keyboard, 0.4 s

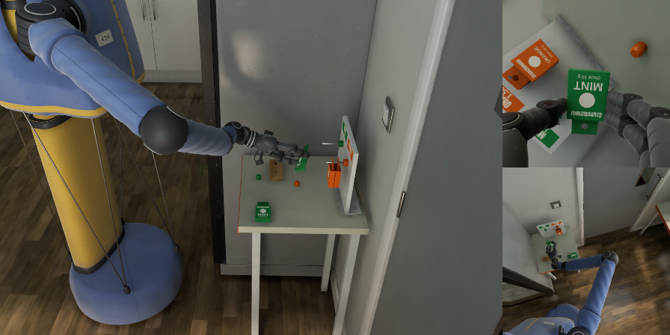R 182 944 1396, 92 39 0, -28 66 70, 49, tips 0 -36 176, 15 36 178, -15 35 178. Base. Camera 1073, 0 58 81, 100 0 0

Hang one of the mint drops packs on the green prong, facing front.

> d22 r9 w7 i25 e7 l12 x15
